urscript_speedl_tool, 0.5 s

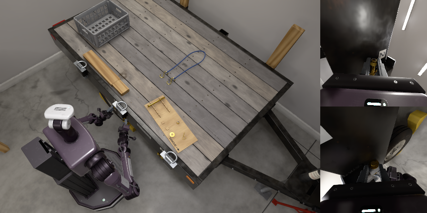R -219 1596 729, -5 39 92, -40 84 -37, 30. L -330 1615 878, 66 -65 37, -48 -75 -45, 18. Base. Camera 2246, 3 88 48, 100 -4 0

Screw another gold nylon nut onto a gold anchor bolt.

speedl(in_tool([0.000, 0.000, -0.005, 0.00, 0.00, 0.00]), a=5) # right
rq_move(172) # right
speedl(in_tool([0.002, 0.000, 0.000, 0.00, 0.00, 0.00]), a=5) # left
rq_move(185) # left
set_base([0.000, 0.000, 0.000])
